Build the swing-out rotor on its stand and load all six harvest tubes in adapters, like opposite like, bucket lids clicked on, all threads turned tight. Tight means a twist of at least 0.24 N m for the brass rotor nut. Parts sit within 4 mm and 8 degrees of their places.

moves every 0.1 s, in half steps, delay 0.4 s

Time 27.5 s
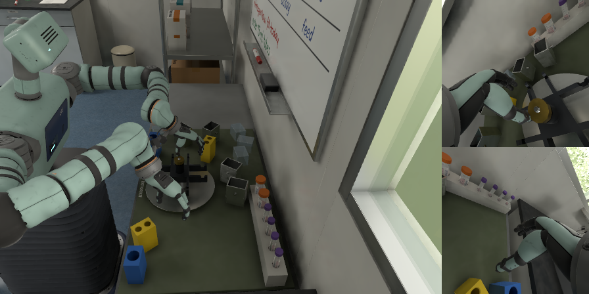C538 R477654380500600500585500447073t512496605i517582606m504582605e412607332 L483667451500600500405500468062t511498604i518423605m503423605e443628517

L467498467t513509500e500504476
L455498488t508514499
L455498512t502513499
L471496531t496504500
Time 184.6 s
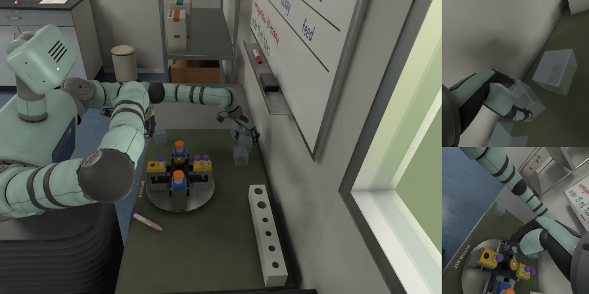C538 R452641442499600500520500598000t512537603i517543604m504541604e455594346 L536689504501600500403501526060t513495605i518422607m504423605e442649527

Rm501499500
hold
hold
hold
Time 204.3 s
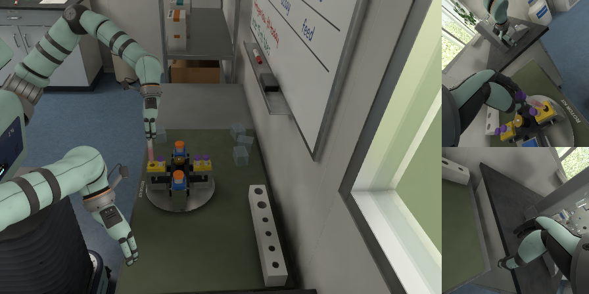C538 R454654351500600500563500422060t512503605i517575605m503575605e394596310 L453641443497600495477504597011t514473604i518446605m504453605e392574503

L494498499504500496500e504504500
L494498499e505510507
L498500502e507512507
L498504502e510512505
L498506502e510512505
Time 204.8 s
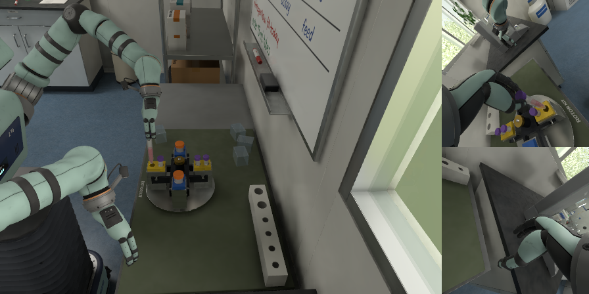C538 R454654351500600500563500422060t512503605i517575605m503575605e394596310 L453641443498600496477503597011t514473604i518446605m504453605e392574503

L498512502t502481493m500502500e511516507
L496518502e515518508
L496532502
L496546500
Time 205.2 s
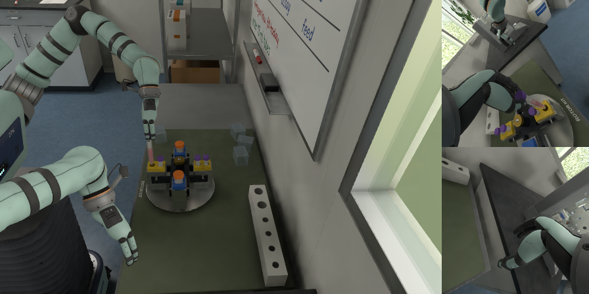C538 R454654351500600500563500422060t512503605i517575605m503575605e394596310 L453642443498600497477502597011t514473604i518446605m504453605e393575505

L498554500
L498554502
L496552502
L494548501
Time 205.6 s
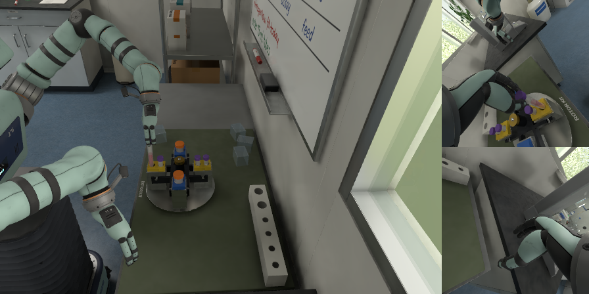C538 R454654351500600500563500422060t512503605i517575605m503575605e394596310 L453649443498600497477503597011t514473604i518446605m503453605e395578507

L496532502
L498514502
hold
L496498500
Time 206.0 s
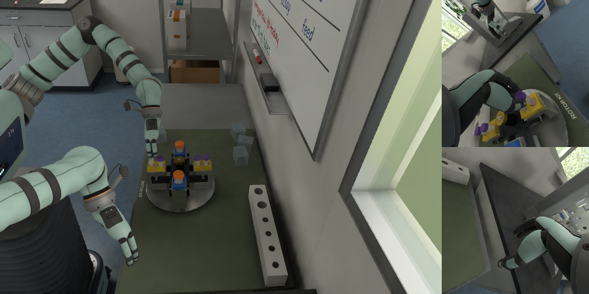C538 R454654351500600500563500422060t512503605i517575605m503575605e394596310 L453661442498600497477503597011t514473604i518446605m503453605e399583507

hold
hold
L498496502t501486495i499513495
L498494502t500495499i500505499m500501500
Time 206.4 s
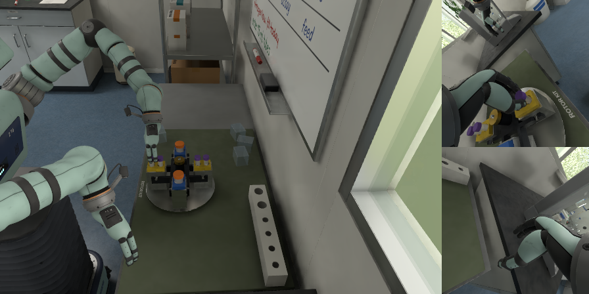C538 R454654351500600500563500422060t512503605i517575605m503575605e394596310 L453665443498600497477503597011t514473604i518446605m503453605e401586507

Lt500501500i500499500m500499500
L498492502t500501500m500498500
L498478502t500501500i500498500m500497500
L498460500t500502500i500498500m500497500
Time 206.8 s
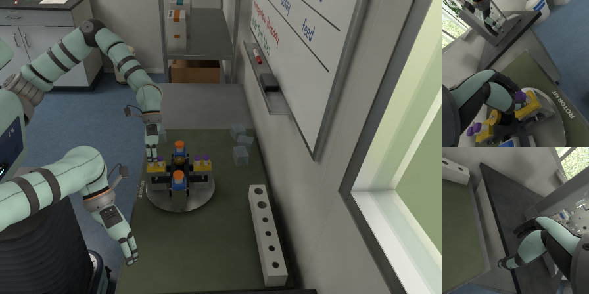C538 R454654351500600500563500422060t512503605i517575605m503575605e394596310 L452665443498600497477503597011t513473604i518446605m503453605e401585507

L498440500t500505500i500494500m500492500
L498430500t500506500i500494500m500490500
L496440500t500504500i500497500
L498460502i499501500
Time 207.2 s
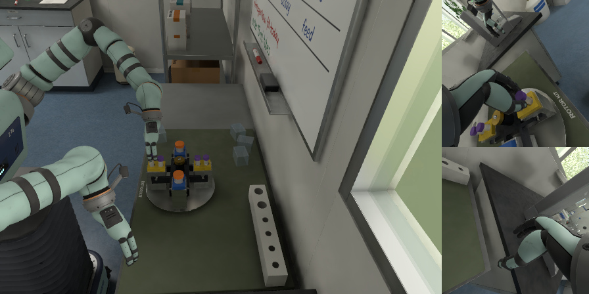C538 R454654351500600500563500422060t512503605i517575605m503575605e394596310 L453662443498600497477503597016t513476605i518444606m503451606e400584507

L500478502e502504504
L498490502e505512509
L498494502
hold
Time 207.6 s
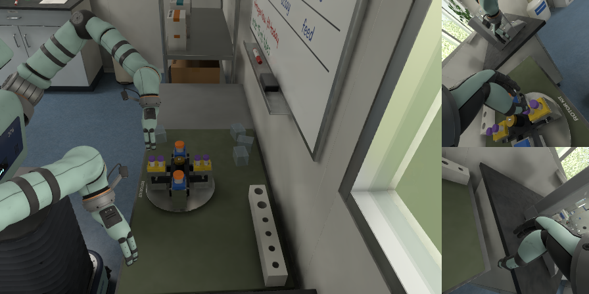C538 R454654351500600500563500422060t512503605i517575605m503575605e394596310 L452649442499600497477503597028t513481605i518439606m503441606e395579507

hold
L496498500
hold
L500496498496500500500
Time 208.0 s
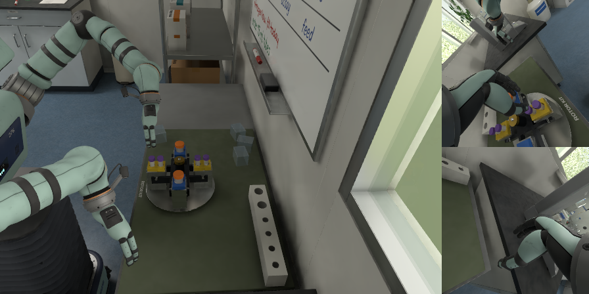C538 R454654351500600500563500422060t512503605i517575605m503575605e394596310 L453647443498600497477503597028t513481605i517440606m503440606e395579508

L505492492490502495500
L512484485483502488500e507514509
L522476478474502481500e507518515
L533466475467500473500e510528523
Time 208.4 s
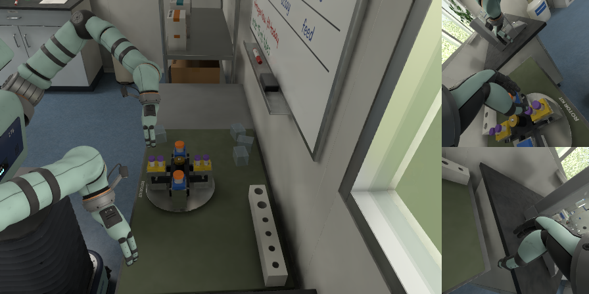C538 R454654351500600500563500422060t512503605i517575605m503575605e394596310 L453647442499600497477503597028t513481605i517440606m503440606e395579508

L546456480463494466500e509534531
L559450494462486460500e507538535
L571444515462476456500e504544541
L580444542468464455500e500548546
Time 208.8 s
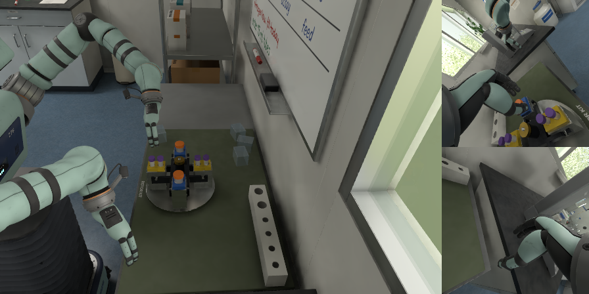C538 R454654351500600500563500422060t512503605i517575605m503575605e394596310 L457643438509598481480520596028t513481605i517440606m503440606e396582510

L587450573480452458500e495552550
L584466607491444465500e491558553
L571488636504438476500e485556553
L551514658519438494500e477552552
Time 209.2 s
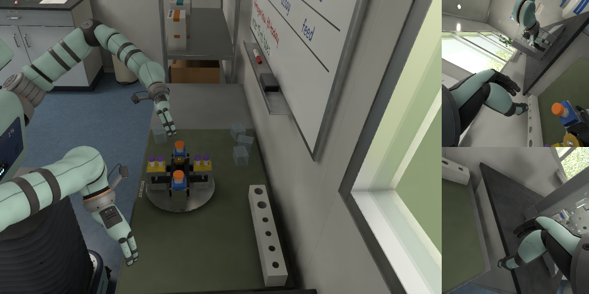C538 R454654351500600500563500422060t512503605i517575605m503575605e394596310 L473632438541582460479551583028t513481605i517440606m503440606e396589518

L524538667531444511500e471552551
L492556664537456528500e469546545
L465566649530468543500e468538539
L444566625519480554500e469532533
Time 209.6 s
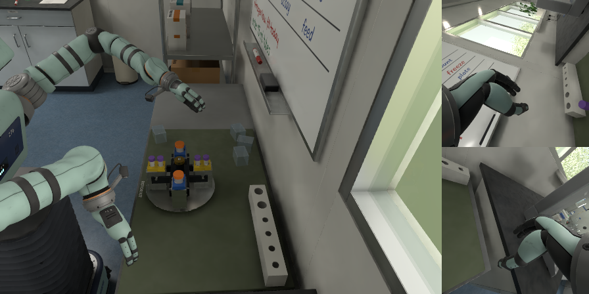C538 R454654351500600500563500422060t512503605i517575605m503575605e394596310 L491627463570569483458559569028t513481605i517441606m503440606e393599529

L426558601510492557500e469524527
L414546578503506557500e472520523
L408532557497518552500e472514519
L408516539494528544500e474514518
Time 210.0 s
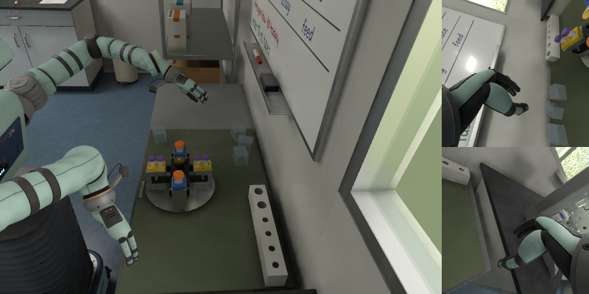C538 R454654351500600500563500422060t512503605i517575605m503575605e394596310 L485642501546586521426524563028t513481605i517441606m503440606e383610541

L413502528491534535500e477510514
L420492518487536527500e479508512
L429486511486536521500e483506508
L441482508487534515500e485508507
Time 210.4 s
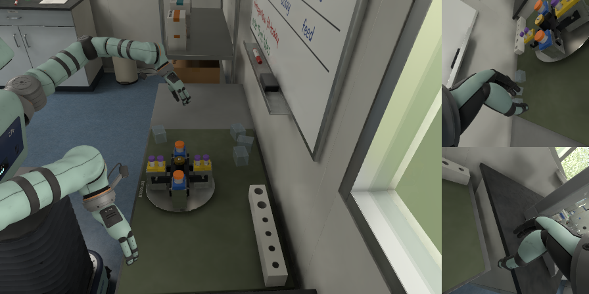C538 R454654351500600500563500422060t512503605i517575605m503575605e394596310 L468651514516597518428499569028t513481605i517441606m503440606e377612546

L453480505489530507500
L465482505491524505500
L476488502494516503500
L486492501496508502500
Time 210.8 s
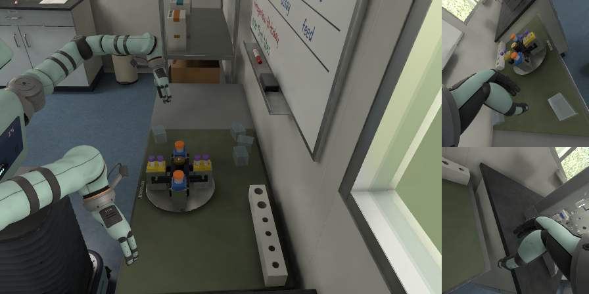C538 R454654351500600500563500422060t512503605i517575605m503575605e394596310 L451649517502600507450495586028t513481605i517441606m503440606e370614549

hold
hold
hold
hold
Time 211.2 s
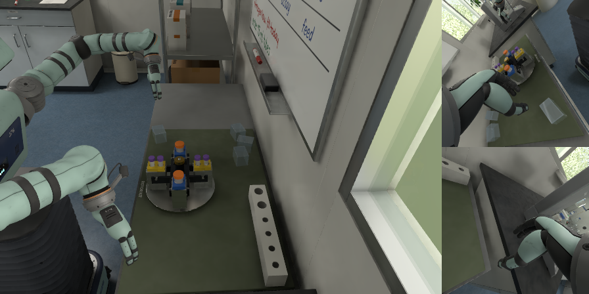C538 R454654351500600500563500422060t512503605i517575605m503575605e394596310 L444647518500600500464500593028t513481605i517441606m503440606e367614550

hold
L498496496
hold
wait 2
L496516500t500503500i500496500m500497500
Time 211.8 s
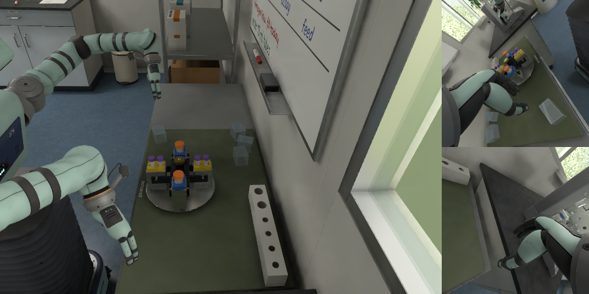C538 R454654351500600500563500422060t512503605i517575605m503575605e394596310 L444647518500600500464500593028t513481605i517441606m503440606e367614550

L496538500t500509500i500491500m500491500
L498558500t500514500i500486500m500486500
L498574500t500517500i500484500m500483500
L498582500t500518500i500483500m500483500
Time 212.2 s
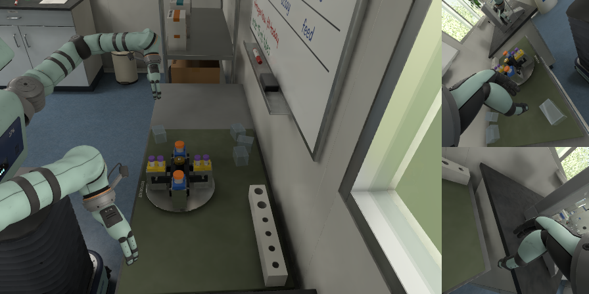C538 R454654351500600500563500422060t512503605i517575605m503575605e394596310 L444647518500600500464500593028t513481605i517440606m503440606e367614550

L498584498
L498578498t500507499i500494499m500494499
L496568498
L496550500
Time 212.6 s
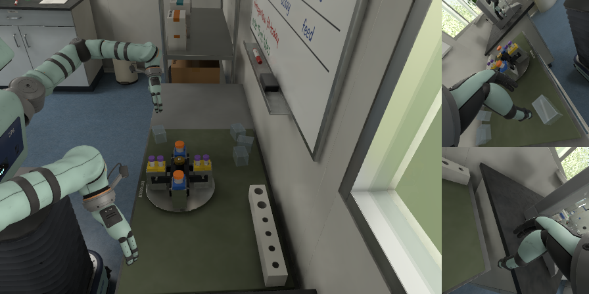C538 R454654351500600500563500422060t512503605i517575605m503575605e394596310 L444662518500600500464500593061t513497605i517423606m503423606e367617551

L498530500
L498514498
L498504498
hold
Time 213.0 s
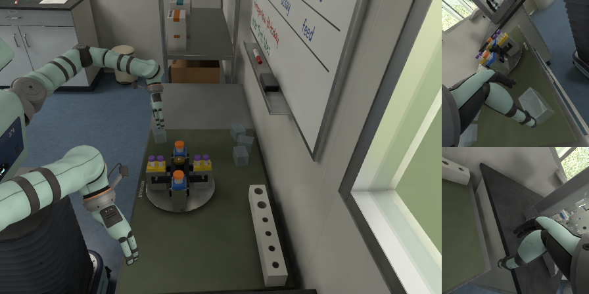C538 R454654351500600500563500422060t512503605i517575605m503575605e394596310 L444679518500600500464500593078t513507604i517417606m503415605e367623552

hold
hold
L498516500t500494500i500500499m500505500
L498534502500498498500i500500499
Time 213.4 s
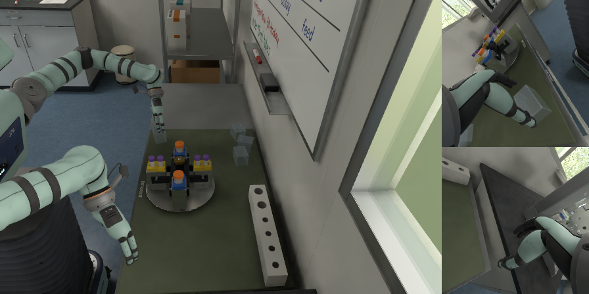C538 R454654351500600500563500422060t512503605i517575605m503575605e394596310 L444682518500600500464500593078t513507604i517417606m503415605e368625552

L498532502i500499499m500505500
L498522500t500496500m500505501
L496510498t500495500m500505500
L496502498t500495500i501493498m500505500
L498500500t499500500m500505500
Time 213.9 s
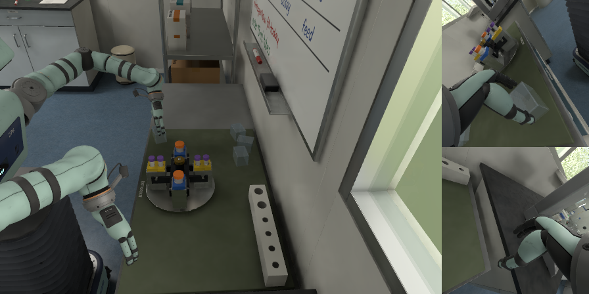C538 R454654351500600500563500422060t512503605i517575605m503575605e394596310 L444687518500600500463500593069t513502605i517420607m503419605e368627552

Lt500495501i500498500m500501500
Lt501484500i500506501m500505499
Lt502473498i499514502m500508499
Lt501472497i500515502m500511499
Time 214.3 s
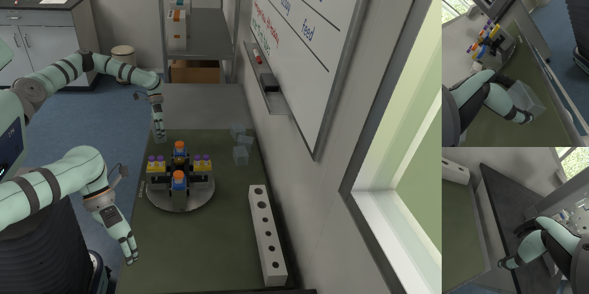C538 R454654351500600500563500422060t512503605i517575605m503575605e394596310 L444690518501600500463500593066t513499604i517417606m503424605e368628552

Lt501473496i500513501m501514499
Lt501473496i500513501
hold
hold
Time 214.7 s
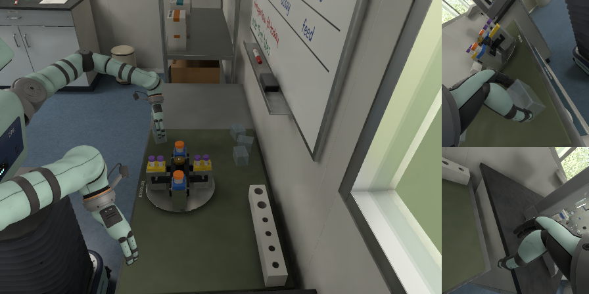C538 R454654351500600500563500422060t512503605i517575605m503575605e394596310 L444690518500600500463500593061t513495605i517421607m503423605e368628552

L499478492500496500500
L500458482500490500500
L502450460500480500500
L506450442500472500500
L507452432500468500500
L507452428498466500500e515474493
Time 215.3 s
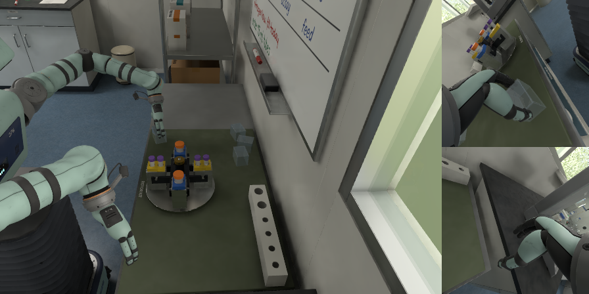C538 R454654351500600500563500422060t512503605i517575605m503575605e394597310 L444688517500600500462500593060t513495605i518422607m504423605e368627552

L509452427498464498500e519478490
L507454428500464500500
L507456428498464500500
L507454426498464500500
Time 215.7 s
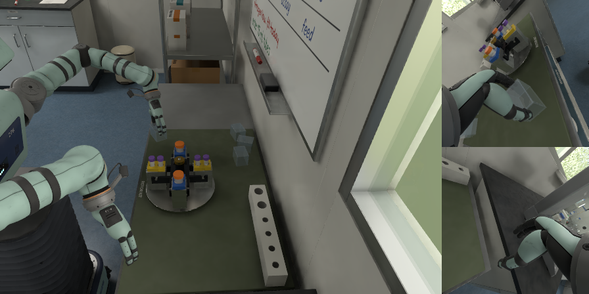C538 R454654351500600500563500422060t512503605i517575605m503575605e394596310 L446678506500600501445499584060t513495605i518422607m504423605e367622551

L507456426500466500500
L507458426500466500500
L507458424498464500500
L507458424498464500500
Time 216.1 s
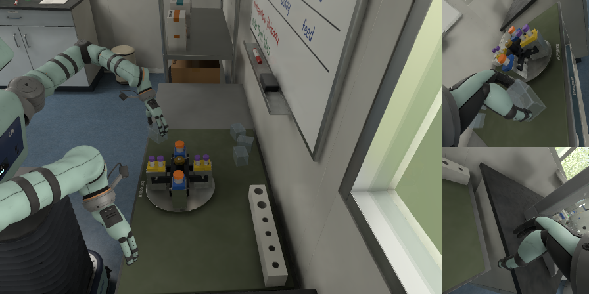C538 R454654351500600500563500422060t512503605i517575605m503575605e394596310 L448669491500600501425500566060t513495605i518422607m504423605e372618549

L507460424498464500500
L507462424500464500500
L507464424500464500500
L508466422498464498500
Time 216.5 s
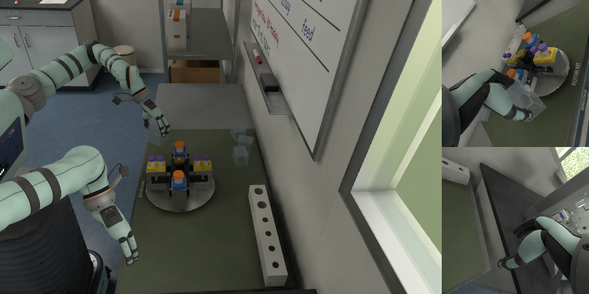C538 R454654351500600500563500422060t512503605i517575605m503575605e394596310 L450660474500600501410500544060t513495605i518422607m504423605e383615543

L507474426498466498500
L507482432500470500500
L505496452500478500500
L501508474498486498500
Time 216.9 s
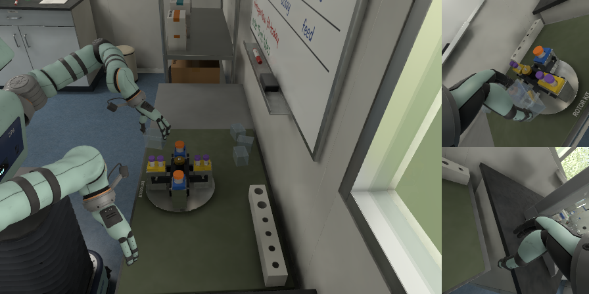C538 R454654351500600500563500422060t512503605i517575605m503575605e394596310 L453652458500600501402499518060t513495605i518422607m504423605e398609529

L499508492
L498500500500498500500
hold
L498498500
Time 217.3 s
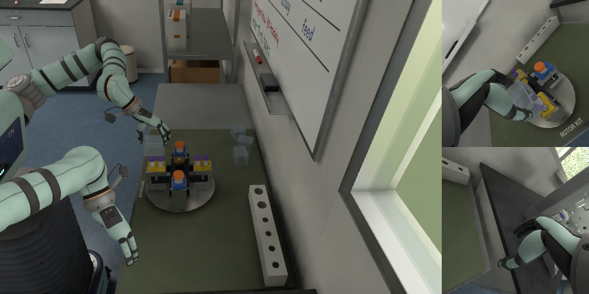C538 R454654350500600500563500422060t512503605i517575605m503575605e394596310 L455649443500600501400500496060t513495605i518422607m504423605e407602513

L498498500
hold
hold
Lt500473496i500511501m500514499
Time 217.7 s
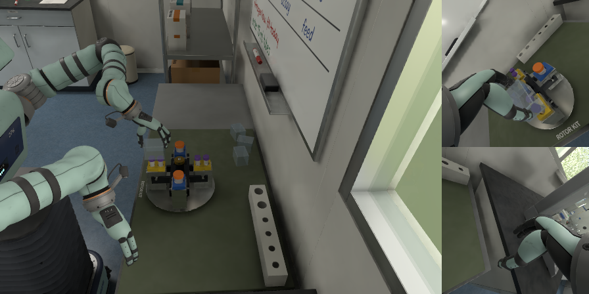C538 R454654351500600500563500422060t512503605i517575605m503575605e394596310 L455650442500600501400500493060t513495605i518422607m504423605e408602511

L498496504
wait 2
L496498502
hold
L498496502
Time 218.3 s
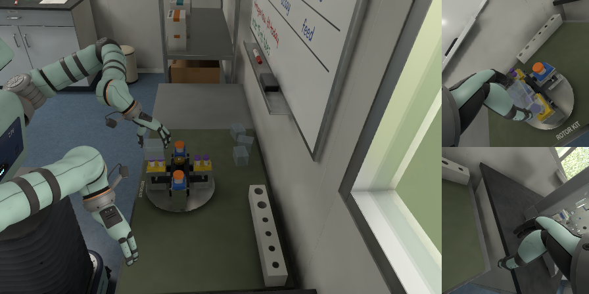C538 R454654351500600500563500422060t512503605i517575605m503575605e394596310 L455650442500600501400500493060t513495605i518422607m504423605e408602511

L498500502
L498510502502500500500
L496522502504500500500
L496530500
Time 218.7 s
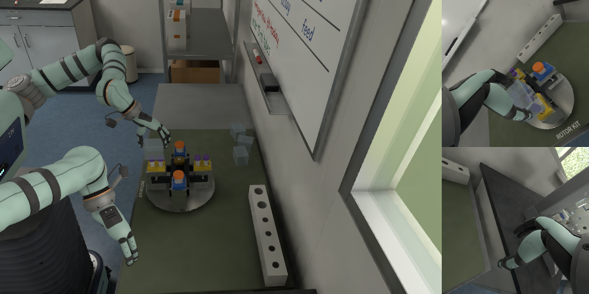C538 R454654351500600500563500422060t512503605i517575605m503575605e394596310 L455651442500600501400500493060t513495605i518422607m504423605e408602512

L498528500
L498522502
L498514502
L496508502
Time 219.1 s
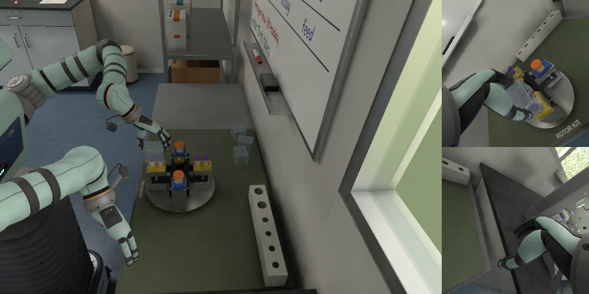C538 R454654351500600500563500422060t512503605i517575605m503575605e394596310 L455654442500600502400500493060t513495605i518422607m504423605e408604511

hold
hold
hold
L500498500
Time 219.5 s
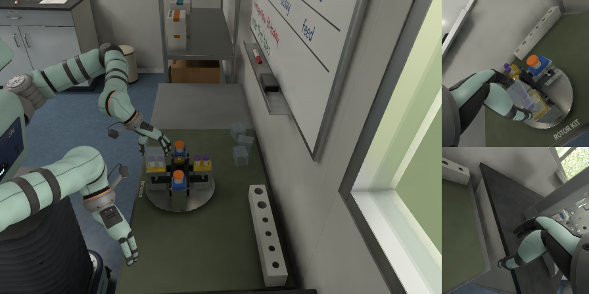C538 R454654351500600500563500422060t512503605i517575605m503575605e394596310 L455659442500600503400500493060t513495605i518422607m504423605e409607511

L500500500498498502500
L498504500
L498508500
L496510502
L496512502
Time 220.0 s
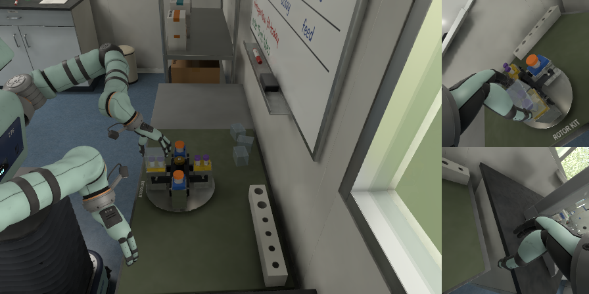C538 R454654351500600500563500422060t512503605i517575605m503575605e394596310 L455660442500600502400500493060t513495605i518422607m504423605e409607511

L496512502
L496510500
L496512500
L498518502
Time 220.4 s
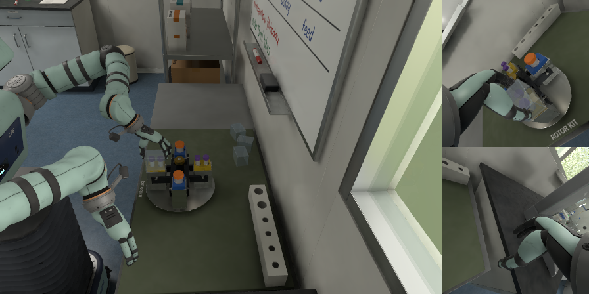C538 R454654351500600500563500422060t512503605i517575605m503575605e394596310 L455662442499600502400499492060t513495605i518422607m504423605e410608511

L498524502
L498528502t502472496i499513501m500512499
L500526502
hold
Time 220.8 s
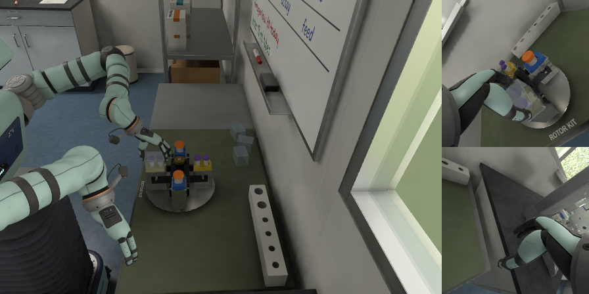C538 R454654351500600500563500422060t512503605i517575605m503575605e394596310 L455665442500600502400500492060t512495605i518422607m504423605e410610511

L500508504
L500498504
L500490502
L498484502
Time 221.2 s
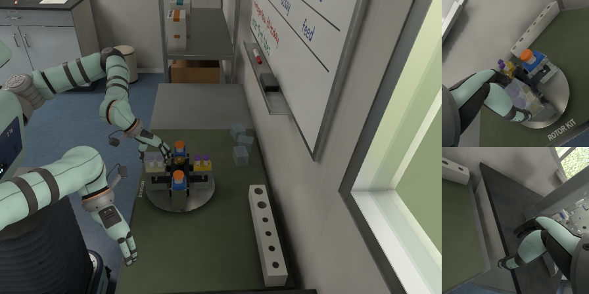C538 R454654350500600500563500422060t512503605i517575605m503575605e394596310 L454666442500600502400500492060t511495604i517423607m503424605e411611511

L498478502
L498476502
L498484502
hold
